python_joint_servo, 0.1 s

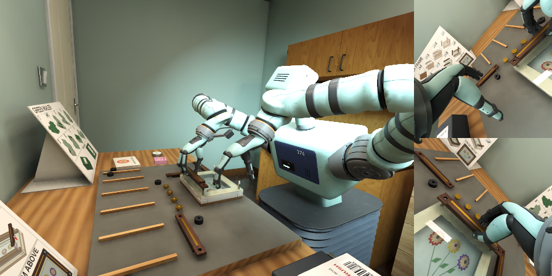R joints 129 59 -87 116 -132 89 -118, 557 -53 904, 0 5 -100, 100 5 0, 15, tips 13 24 104, 18 52 105, 3 52 105. L joints 148 74 -103 127 -120 84 -119, 516 131 944, 0 0 -100, -100 0 0, 81, tips 12 10 103, 18 -89 104, 4 -90 106. Torso joints 85. Base. Camera 783 514 1131, -43 -88 -19, -90 43 5
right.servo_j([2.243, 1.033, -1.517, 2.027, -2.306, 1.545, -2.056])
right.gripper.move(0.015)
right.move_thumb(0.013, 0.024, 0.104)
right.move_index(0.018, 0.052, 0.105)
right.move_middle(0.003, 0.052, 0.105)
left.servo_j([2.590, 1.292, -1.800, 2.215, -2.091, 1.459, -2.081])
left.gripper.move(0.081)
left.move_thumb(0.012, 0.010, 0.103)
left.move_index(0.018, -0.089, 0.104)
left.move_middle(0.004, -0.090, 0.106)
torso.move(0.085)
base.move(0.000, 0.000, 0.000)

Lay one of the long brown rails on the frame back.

right.servo_j([2.242, 1.028, -1.518, 2.028, -2.309, 1.545, -2.050])
right.gripper.move(0.000)
right.move_thumb(0.013, 0.040, 0.099)
right.move_index(0.017, 0.043, 0.102)
right.move_middle(0.003, 0.046, 0.103)
left.move_thumb(0.012, 0.011, 0.103)
left.move_index(0.017, -0.089, 0.104)
